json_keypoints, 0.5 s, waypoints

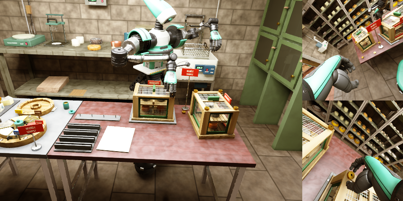R 418 -270 207, 0 0 -100, 67 -74 0, 36, tips 15 22 125, 24 72 125, 6 72 126, -10 40 66, -22 39 59. L 323 306 384, 0 0 -100, -79 61 0, 32, tips 15 -24 124, 21 -70 125, 4 -70 125, -13 -71 122, -28 -73 109. Base. Camera 1138 -1185 766, -62 63 -47, 70 71 3
{"right": {"points": [417.9, -270.1, 327.1, 398.8, -249.5, 207.1, 436.2, -290.9, 207.1], "thumb": [14.8, 21.6, 124.5], "index": [23.6, 72.4, 125.5], "middle": [5.9, 72.4, 125.7], "ring": [-9.9, 40.3, 65.8], "little": [-21.6, 39.3, 59.4]}, "left": {"points": [323.8, 306.3, 503.7, 302.8, 322.1, 383.8, 343.8, 290.8, 383.6], "thumb": [14.9, -23.6, 124.3], "index": [21.3, -70.2, 125.2], "middle": [4.3, -70.1, 125.5], "ring": [-12.6, -70.7, 121.8], "little": [-27.6, -72.6, 109.2]}, "base": [0.0, 0.0, 0.000]}

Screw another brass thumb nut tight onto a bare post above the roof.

{"right": {"points": [418.6, -270.3, 399.9, 396.8, -246.6, 280.0, 439.8, -294.2, 279.9], "thumb": [14.8, 17.4, 124.5], "index": [23.6, 76.6, 125.4], "middle": [5.9, 76.5, 125.7], "ring": [-9.9, 40.3, 66.0], "little": [-21.6, 39.1, 59.4]}, "left": {"thumb": [14.8, -23.7, 124.3], "index": [21.3, -71.0, 125.0], "middle": [4.3, -70.2, 125.5], "ring": [-12.6, -70.5, 121.7], "little": [-27.8, -72.0, 109.2]}, "base": [0.1, 0.0, 0.000]}
